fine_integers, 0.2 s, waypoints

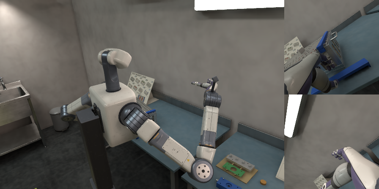R 534 -133 573, 3 100 6, 99 -3 -13, 96, tips 15 -12 123, 21 106 124, 4 106 125, -13 107 122, -28 104 102. L 264 436 56, 32 -5 -95, -94 -18 -31, 34, tips 15 -22 124, 24 -72 126, 6 -72 125, -10 -40 66, -22 -39 59. Base. Camera -250 -949 1013, 40 82 -41, 88 -47 -9
53380,-13258,57310,-12471,-10531,-11615,9600,1494,-1205,12306,2111,10566,12424,394,10633,12532,-1255,10669,12162,-2813,10437,10222,26375,43642,5564,-22479,18954,-4114,3423,1504,-2234,12442,2374,-7155,12558,636,-7159,12501,-976,-4031,6586,-2158,-3873,5913,0,0,0

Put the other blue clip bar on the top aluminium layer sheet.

53367,-13256,57313,-12468,-10531,-11619,9600,1492,-1200,12307,2112,10562,12425,393,10631,12533,-1256,10666,12164,-2814,10435,10224,26473,43625,3164,-22483,18949,-4106,3467,1522,-2249,12439,2372,-7160,12556,634,-7164,12498,-978,-4036,6599,-2133,-3855,5898,1,0,2
